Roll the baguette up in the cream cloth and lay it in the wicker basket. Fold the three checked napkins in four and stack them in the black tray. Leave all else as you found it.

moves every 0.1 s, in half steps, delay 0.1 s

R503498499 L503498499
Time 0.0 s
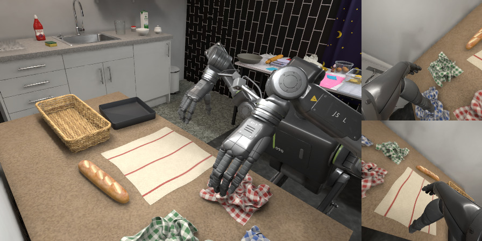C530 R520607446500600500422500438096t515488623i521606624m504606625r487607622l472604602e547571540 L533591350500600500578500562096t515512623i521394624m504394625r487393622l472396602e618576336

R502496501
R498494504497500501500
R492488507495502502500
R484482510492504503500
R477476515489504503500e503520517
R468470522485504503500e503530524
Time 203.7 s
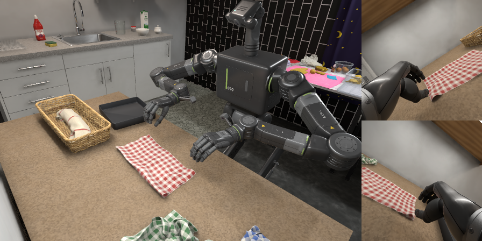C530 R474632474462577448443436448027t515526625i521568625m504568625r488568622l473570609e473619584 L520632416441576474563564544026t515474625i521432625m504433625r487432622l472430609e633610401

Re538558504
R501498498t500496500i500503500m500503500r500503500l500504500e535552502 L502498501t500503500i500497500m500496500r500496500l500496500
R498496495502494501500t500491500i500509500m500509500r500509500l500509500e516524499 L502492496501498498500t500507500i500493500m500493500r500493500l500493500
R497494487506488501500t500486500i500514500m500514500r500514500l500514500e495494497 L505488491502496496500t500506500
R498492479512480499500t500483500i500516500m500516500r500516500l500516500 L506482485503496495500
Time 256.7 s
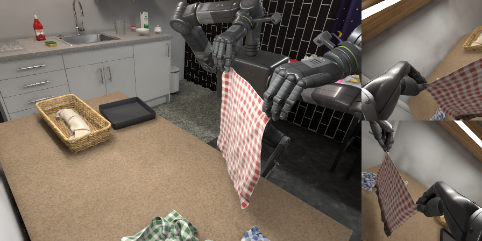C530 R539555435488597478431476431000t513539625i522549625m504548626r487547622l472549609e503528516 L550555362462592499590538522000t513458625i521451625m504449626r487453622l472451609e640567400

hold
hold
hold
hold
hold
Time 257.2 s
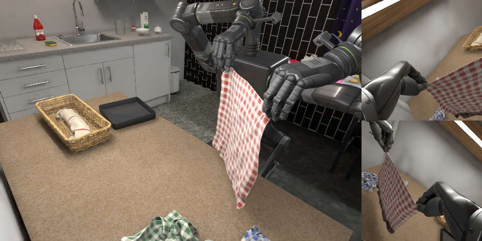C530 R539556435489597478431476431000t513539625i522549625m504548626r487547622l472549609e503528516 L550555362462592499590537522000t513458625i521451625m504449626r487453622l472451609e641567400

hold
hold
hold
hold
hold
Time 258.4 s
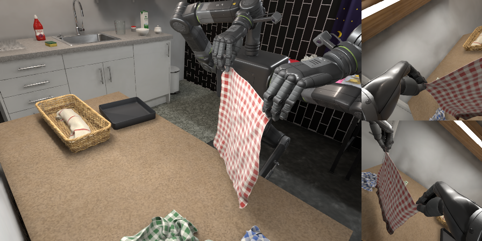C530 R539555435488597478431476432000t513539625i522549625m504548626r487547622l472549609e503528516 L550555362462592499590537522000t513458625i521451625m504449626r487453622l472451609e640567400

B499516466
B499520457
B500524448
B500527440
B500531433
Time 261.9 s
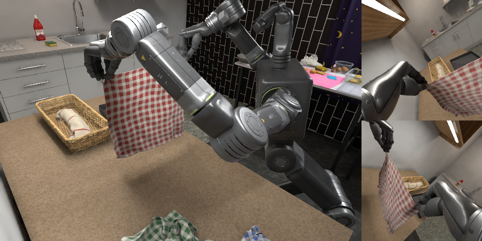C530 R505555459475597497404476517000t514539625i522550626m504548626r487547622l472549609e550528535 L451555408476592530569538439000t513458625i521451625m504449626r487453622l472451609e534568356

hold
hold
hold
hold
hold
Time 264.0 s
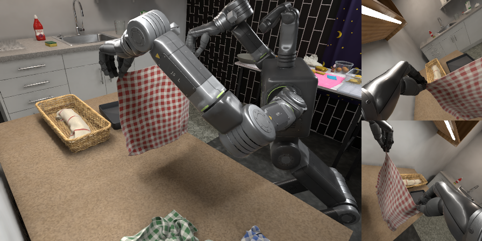C530 R515556467475597497405476519000t514539625i522550626m504548626r487547622l472549609e563528544 L461555417477592531569538438000t513458625i521451625m504449626r487453622l472451609e544567364

B474473494
B486486496
hold
hold
hold
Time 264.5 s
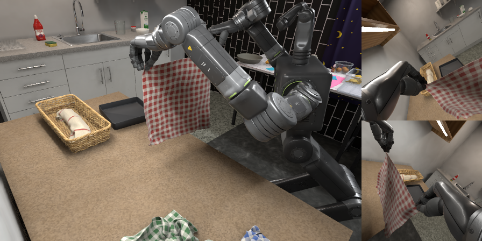C530 R530555478475597497405476520000t514539625i522550626m504548626r487547622l472549609e577528552 L475555429477592531567538436000t513458625i521451625m504449626r487453622l472451609e555568374

L506494505
hold
hold
hold
hold
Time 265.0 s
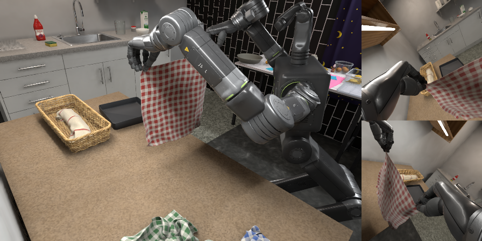C530 R529555478475597498405476520000t514539625i522550626m504548626r487547622l472549609e577528552 L474555429477592531567538436000t513458625i521451625m504449626r487453622l472451609e555567373

R502498501 L502498501
hold
hold
hold
hold
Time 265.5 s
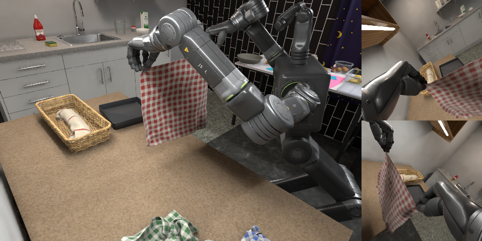C530 R529555478475597498405476520000t514539625i522550626m504548626r487547622l472549609e577528552 L474555429478592531567538436000t513458625i521451625m504449626r487453622l472451609e555567373

R502498501
hold
hold
hold
hold
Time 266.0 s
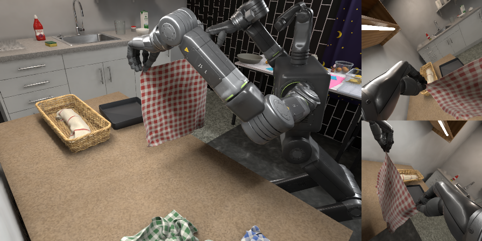C530 R529555478475597498405476520000t514539625i522550626m504548626r487547622l472549609e577528552 L474555429478592531567538436000t513458625i521451625m504449626r487453622l472451609e555568373

hold
R496506498 L500506496
R491516495500498500500 L497516492500498500500
R484526492500496500500 L495528488500496500500
R482532495500494500500 L494534490498494499500
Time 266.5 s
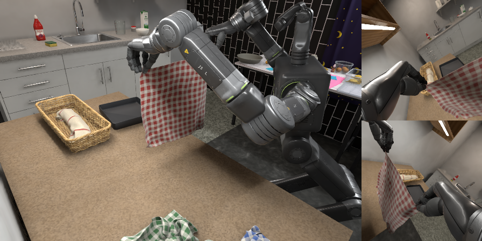C530 R528557477475597498405476520000t514539625i522550625m504548626r487547622l472549609e576529552 L473557428477592531568538437000t513458625i521451625m504449626r487453622l472451609e555568373

R480536503 L491538500
R481538515500498500500 L487538511
R478536525 L480538526499500497500
R476536533499498497500 L474534534
R475536535 L473534535498500499500
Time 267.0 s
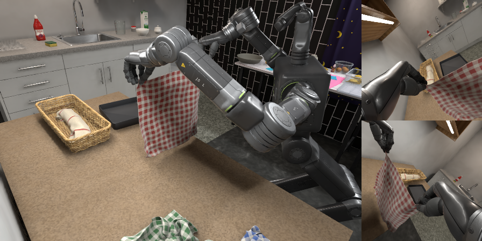C530 R523566479476597497404476517000t514539625i522550625m504548626r487547622l472549609e572534554 L470566428478593530570537438000t513458625i521451625m504449626r487453622l472451609e556572372

R475536532499500497500 L475534532498500499500
R476536528e492520520 L477534531
R476534528501500498500e494518521 L478534529498500499500
R477534531499500497500e493520523 L477534531
R477534531499500497500 L476534530
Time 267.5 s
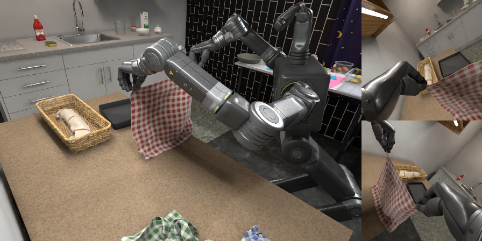C530 R516575486478597497404479517000t514539625i522550625m504548626r487547622l472549609e570540561 L463576436479593529570535438000t513458625i521451625m504449626r487453622l472451609e551574376

R475536532499500497500 L475534532498500499500
R476536530 L476534530
R475536532499500497500 L476534530
R476534530 L476534528498500499500
R476534530499500497500 L477534531e482502522
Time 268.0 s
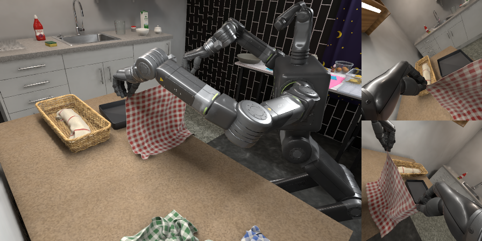C530 R509585493480598496403481517000t514539625i522550625m504548626r487547622l472549609e568546567 L456585443480594528570533437000t513458625i521451625m504449626r487453622l472451609e546575381

R476534530499500497500 L477534531
R476536530499500497500 L477534531
R476536530499500497500 L476534528500498500500
R476536530499500497500 L476534528
R477536531500500496500e497522514 L476534528498498499500
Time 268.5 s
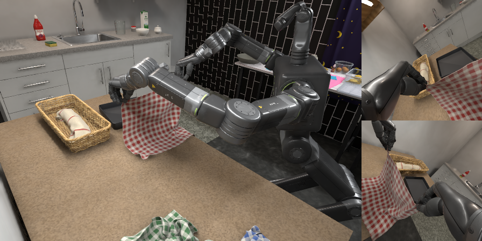C530 R503594500483598496403484517000t514540625i522550625m504548626r487547622l472549609e566553572 L450594450481594527571532437000t513458625i521451625m504449626r487453622l472451609e541577386

R476534530e496520512 L477536531498498499500
R476534530499500497500e500522513 L477534531
R476536528499500497500 L476534528500496500500
R477536531500500496500 L476536528
R479532528499500497500 L479530528
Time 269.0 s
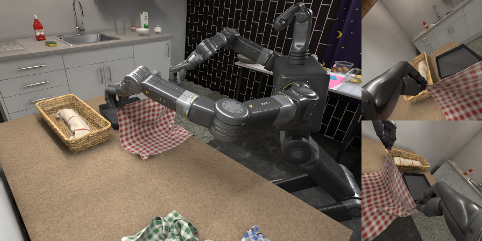C530 R496603507486599495402487517000t514540625i522550625m504548626r487547622l472549609e566558576 L443604457481595526572531438000t513458625i521451625m504449626r487453622l472451609e536580393

R484526523499500497500 L484524523
R487518516 L489518517
R492512512 L495510511499498502500
L499504506
hold
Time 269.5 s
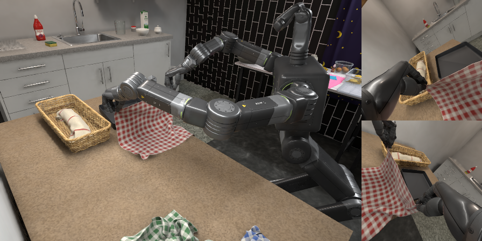C530 R492610512489599495402489517000t514540625i522550625m504548626r487547622l472549609e565563578 L439610462481595526573531439000t513458625i521451625m504449626r487453622l472451609e533583399

hold
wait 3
R503498504
L503496504
hold
hold
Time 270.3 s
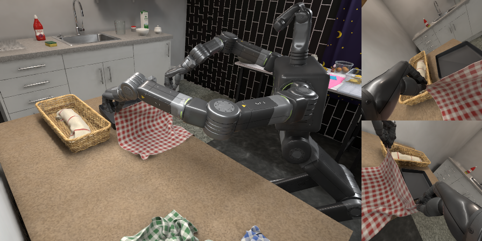C530 R491610512488599495402489517000t514540625i522550625m504548626r487547622l472549609e565563578 L438610462481595525573531439000t513458625i521451625m504449626r487453622l472451609e533583399

hold
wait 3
R510488494498502499500 L510488494
R518478487498506499500 L518478487500502500500
R527464478498510499500 L528464476e514482473
R533456470501512498500 L532456472
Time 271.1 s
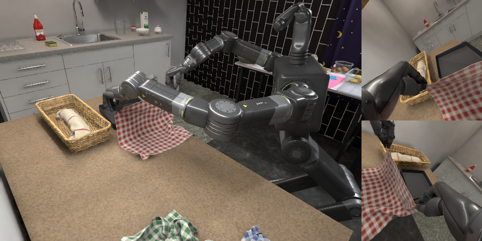C530 R493608511489599495402490519000t514540625i522550625m504548626r487547622l472549609e565562577 L440608461481595526573531439000t513458625i521451625m504449626r487453622l472451609e534582397

R538450466499514497500 L538448466500502500500
R541448465499514497500e500460464 L541448465
R542448463499516497500 L542446463
R542446461499516497500 L542446463500502500500
R542448461499516497500 L542448461500504500500
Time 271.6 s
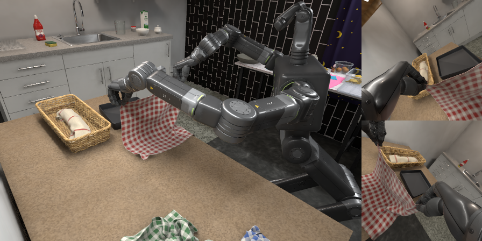C530 R502596502490599496405492531000t514540625i522550625m504548626r487547622l472549609e565553570 L449596452481595526572532438000t513458625i521451625m504449626r487453622l472451609e540577388

R541448460499516497500 L542450461
R541450460499516497500 L542448461502502501500
R543450459499516497500 L543448459
R545452460499516497500 L544448458
R545450460499518497500e519452442 L544448458502502501500
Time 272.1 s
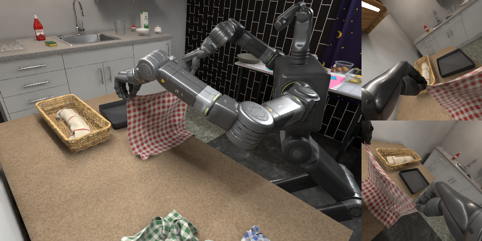C530 R512584492491600496410494544000t514540625i522550625m504548626r487547622l472549609e566545559 L459584442481594527571533437000t513458625i521451625m504449626r487453622l472451609e547575379

R543450459499518497500e534436439 L545450460
R543450459500518500500e544430437 L545450460e532490473
R544452458498516499500e541442438 L546452458502500501500e532488473
R546452458498518499500e543448434 L544452458
R547454457499518497500e536462433 L545456456501500503500
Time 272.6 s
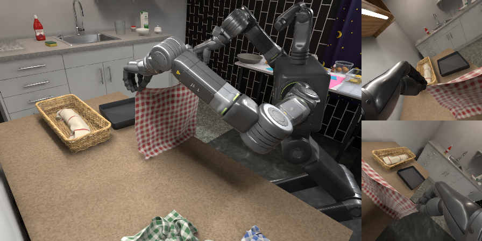C530 R523573481492600496418496557000t514540625i522550626m504548626r487547622l472549609e574531545 L470573431480594529570534438000t513458625i521451625m504449626r487453622l472451609e555573372

R544458458499516497500e530474437 L544456458
R541464460499512497500 L541462460
R537470467498508499500e526484455 L535470466
R528478476e526482466 L528478476
R519484485e522484475 L522484484
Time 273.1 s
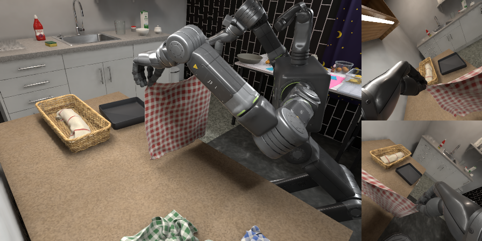C530 R532564471493600497425497566000t515540625i522550626m504548626r487547622l472549609e581524532 L479564421479593529570535438000t513458625i521451625m504449626r487453622l472451609e562573367

R511490492e513492484 L513488493
hold
hold
L501498503
hold
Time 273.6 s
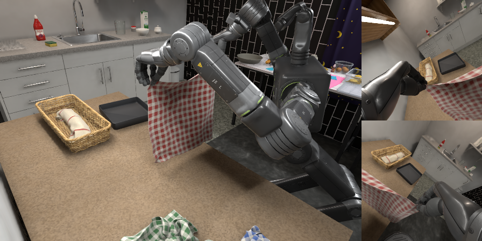C530 R534563469493600496425497566000t515540625i522550626m504548626r487547622l472549609e585522529 L481563419479593529570535438000t513458625i521451625m504449626r487453622l472451609e563573366

R504498502
hold
hold
hold
hold
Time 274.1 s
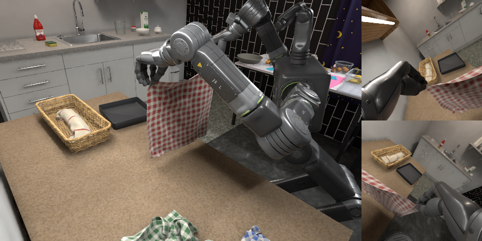C530 R534563469493600496425497566000t515540625i522550626m504548626r487547622l472549609e584522529 L481563419479593529570535438000t513458625i521451625m504449626r487453622l472451609e563573366

hold
hold
hold
hold
hold
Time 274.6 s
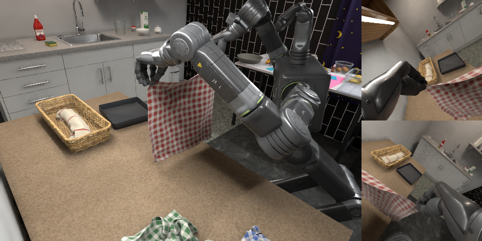C530 R534563469493600496425497566000t515540625i522550626m504548626r487547622l472549609e584522529 L481563419479593529570535438000t513458625i521451625m504449626r487453622l472451609e563573366

hold
hold
hold
hold
hold
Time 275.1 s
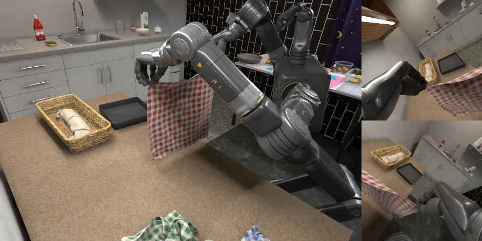C530 R534563469493600496425497566000t515540625i522550626m504548626r487547622l472549609e584522529 L480563419479593529570535438000t513458625i521451625m504449626r487453622l472451609e563573366

hold
hold
hold
hold
hold
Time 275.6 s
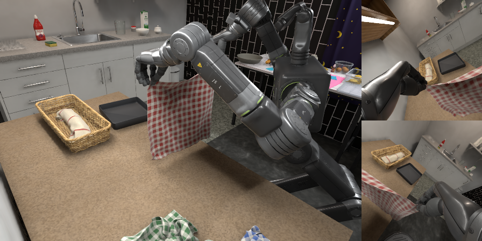C530 R534563469493600496425497566000t515540625i522550626m504548626r487547622l472549609e584522529 L481563419479593529570535438000t513458625i521451625m504449626r487453622l472451609e563573366

hold
hold
hold
hold
hold
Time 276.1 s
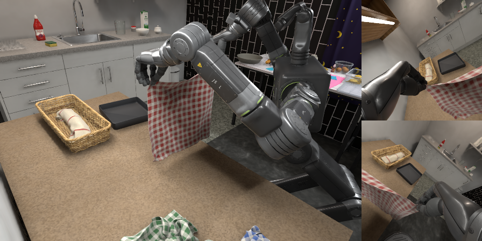C530 R534563469493600496425497566000t515540625i522550626m504548626r487547622l472549609e584522529 L480563419479593529570535438000t513458625i521451625m504449626r487453622l472451609e563573366

hold
hold
hold
hold
hold
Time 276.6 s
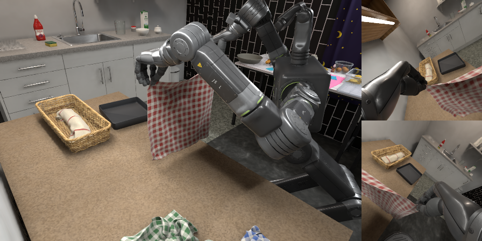C530 R534563469493600496425497566000t515540625i522550626m504548626r487547622l472549609e584522529 L480563419479593529570535438000t513458625i521451625m504449626r487453622l472451609e563573366

hold
hold
hold
hold
hold
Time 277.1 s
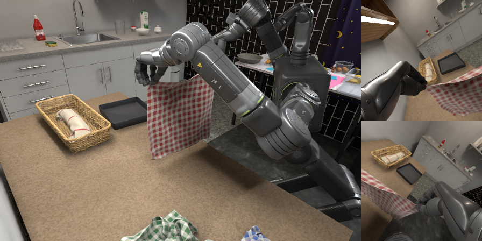C530 R534563469493600496425497566000t515540625i522550626m504548626r487547622l472549609e584522529 L480563419479593529570535438000t513458625i521451625m504449626r487453622l472451609e563573366

hold
hold
hold
hold
hold
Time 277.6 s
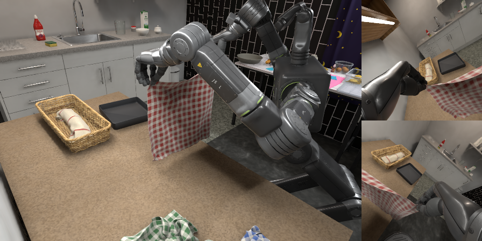C530 R534563469493600496425497566000t515540625i522550626m504548626r487547622l472549609e584522529 L480563419479593529570535438000t513458625i521451625m504449626r487453622l472451609e563573366

hold
hold
R498504508 L496504507
R493512514502500501500 L491510513
R485522521 L483520520502500501500
R479528528501500503500 L477526527
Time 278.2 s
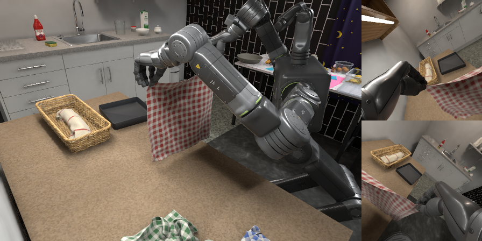C530 R533564471493600497425497566000t515540625i522550626m504548626r487547622l472549609e584522530 L479564421479593529570535438000t513458625i521451625m504449626r487453622l472451609e563573367

R475532532501500503500 L474532529
R474532534503502504500 L472530533
R471532535 L471530535
R471530535 L468530535
R470530536502500501500e470528527 L468530535
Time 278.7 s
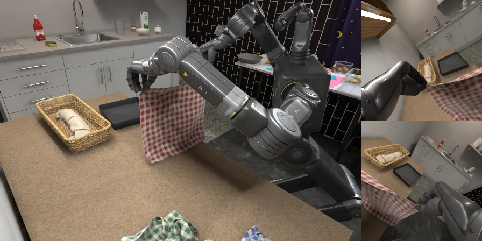C530 R525573478491600499425494566000t515539625i522550625m504548626r487547622l472549609e580525536 L472573428479593530570536438000t513458625i521451625m504449626r487453622l472451609e559574369

R470530536503500504500e472528528 L469530538
R469530538e475526527 L469528538
R469528538501500503500e477526527 L469528538498498499500
R471528539502500501500e472534528 L470526536
R469528538502500501500e474534525 L471528539
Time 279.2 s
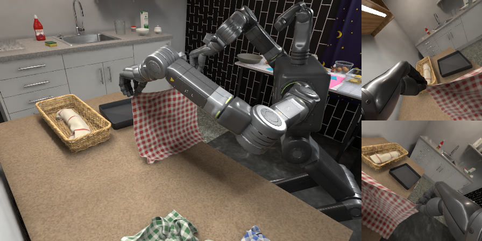C530 R517580487490599500425492566000t515539625i522550625m504548626r487547622l472549609e574531543 L463580437479593529570535438000t513458625i521451625m504449626r487453622l472451609e553575374

R469528538503500504500e475536527 L469526538
R469528538e475540527 L469528538
R470530536 L469526538
R469528538501500503500 L469528538
R470528536503500504500e485530521 L470528536e476502530
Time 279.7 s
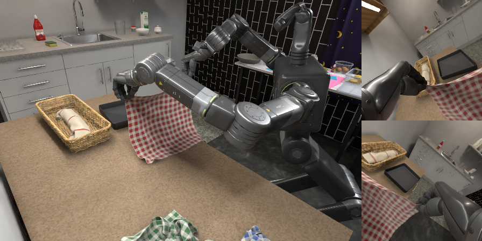C530 R508588496488599501425490566000t515539625i522550625m504548626r487547622l472549609e568540551 L455588446479594529571534438000t513458625i521451625m504449626r487453622l472451609e546576380

R470530536 L470528536
R471532535503500504500 L472530537
R470530536 L470530536501498503500
R472530537503502504500 L470530536
R470530536 L470530536501498503500
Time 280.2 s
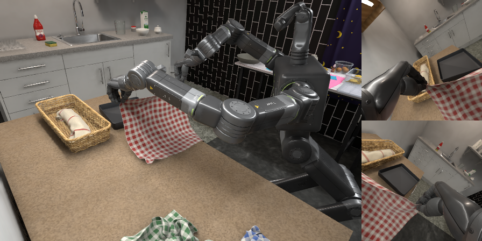C530 R500596505486599503425487565000t515539625i522550625m504547626r487547622l472549609e565546556 L447596454479593529571535439000t513458625i521451625m504449626r487453622l472451609e540577388

R470530536503500504500e489530517 L472530537501498503500
R470530536503500504500 L470528536
R472530537503500504500 L471530535502496501500
R470530536 L471528535
R475528532501500503500 L475526532501498503500
